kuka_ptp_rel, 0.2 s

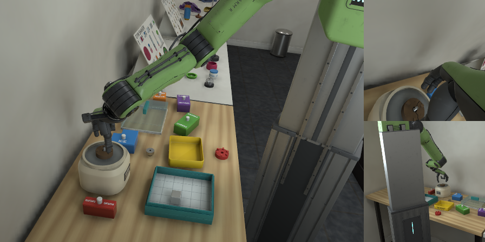R joints -4 35 85 -99 115, 319 -505 156, -2 -4 -100, -47 -88 4, 63, tips 15 8 124, 24 86 125, 6 86 125, -10 40 66. Torso joints 924. Base. Camera 806 9 683, -74 -41 -54, -53 84 10

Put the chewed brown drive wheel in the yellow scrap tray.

PTP_REL {A1 0.19, A2 -0.52, A3 -1.36, A4 1.27, A5 0.03}
GRIP(63.0)
